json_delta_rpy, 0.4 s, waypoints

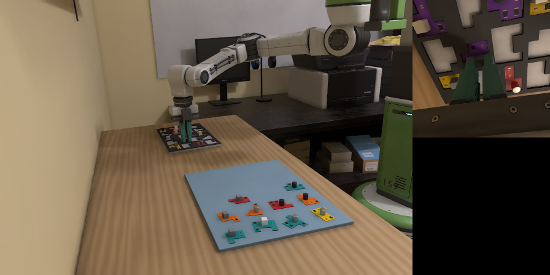R 800 -275 27, 0 0 -100, -99 17 0, 11. Base. Camera 1226 793 404, -41 -86 -32, -89 45 -6

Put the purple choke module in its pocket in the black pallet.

{"arm": {"position": {"x": 0.0, "y": -0.2, "z": 0.3}, "rotation": {"roll": 0.5, "pitch": -0.1, "yaw": 0.0}, "grip": 0.28}}
